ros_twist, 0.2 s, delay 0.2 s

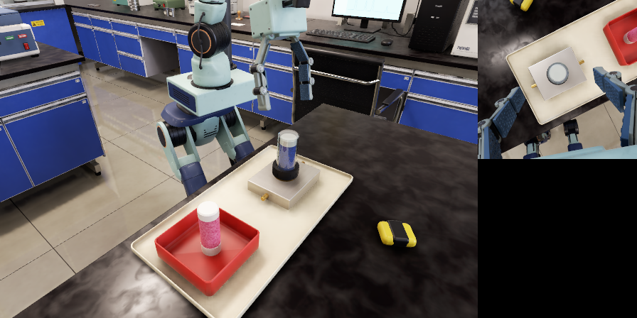R 505 -122 208, 32 -8 -94, 2 -100 9, 110. Camera 905 -546 445, -67 50 -55, 61 79 -1

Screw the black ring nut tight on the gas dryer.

finished: true
